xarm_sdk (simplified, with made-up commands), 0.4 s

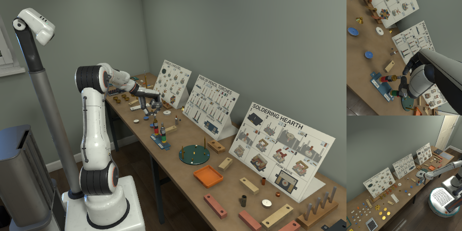R 392 504 163, 18 -32 -93, 91 42 3, 0, tips 24 52 155, 27 78 157, 9 63 96, -14 59 86, -30 57 77. Base. Camera 153 -734 827, 24 85 -48, 95 -30 -7
arm.set_servo_cartesian([391.9, 504.1, 162.7, 178.0, 21.6, 114.0])
arm.set_gripper_position(0)
arm.move_thumb(24.3, 51.6, 154.7)
arm.move_index(26.6, 78.4, 157.0)
arm.move_middle(9.2, 62.5, 96.2)
arm.move_ring(-13.7, 58.6, 85.6)
arm.move_little(-30.3, 57.4, 77.2)
base.move(0.0, 0.0, 0.0)

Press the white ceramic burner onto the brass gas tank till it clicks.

arm.set_servo_cartesian([390.5, 504.9, 158.9, 178.0, 21.6, 114.0])
arm.move_thumb(25.3, 54.7, 153.4)
arm.move_index(26.3, 76.3, 155.6)
arm.move_middle(9.2, 62.6, 96.4)
arm.move_ring(-13.9, 58.5, 85.7)
arm.move_little(-29.8, 57.5, 77.2)
base.move(0.2, -0.2, 0.0)
